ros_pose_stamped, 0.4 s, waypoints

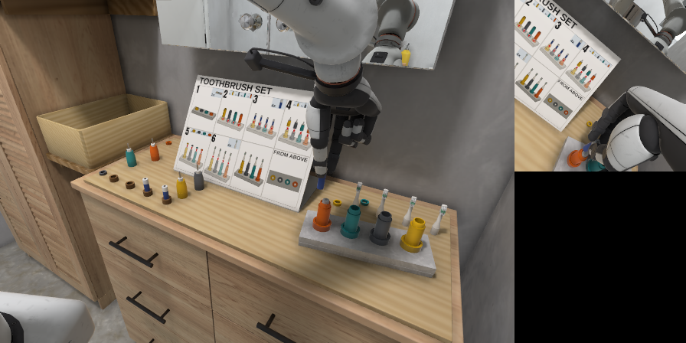R 437 -473 191, 0 -2 -100, 93 -36 1, 3, tips 22 53 177, 34 75 178, 9 78 178, -15 60 79, -31 59 72. Camera -77 -392 455, 87 9 -49, 11 -99 2
pose: {position: {x: 0.4368, y: -0.4730, z: 0.1914}, orientation: {x: 0.824, y: 0.567, z: -0.003, w: 0.008}}
gripper: {position: 0.0026}
thumb: {thumb_x: 0.0216, thumb_y: 0.0525, thumb_z: 0.1765}
index: {index_x: 0.0338, index_y: 0.0747, index_z: 0.1784}
middle: {middle_x: 0.0091, middle_y: 0.0782, middle_z: 0.1782}
ring: {ring_x: -0.0146, ring_y: 0.0604, ring_z: 0.0795}
little: {little_x: -0.0312, little_y: 0.0594, little_z: 0.0722}

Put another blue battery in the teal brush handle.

pose: {position: {x: 0.4205, y: -0.5413, z: 0.1730}, orientation: {x: 0.809, y: 0.586, z: -0.020, w: 0.022}}
gripper: {position: 0.0001}
thumb: {thumb_x: 0.0225, thumb_y: 0.0604, thumb_z: 0.1741}
index: {index_x: 0.0326, index_y: 0.0711, index_z: 0.1764}
middle: {middle_x: 0.0088, middle_y: 0.0735, middle_z: 0.1762}
ring: {ring_x: -0.0149, ring_y: 0.0608, ring_z: 0.0791}
little: {little_x: -0.0306, little_y: 0.0593, little_z: 0.0722}
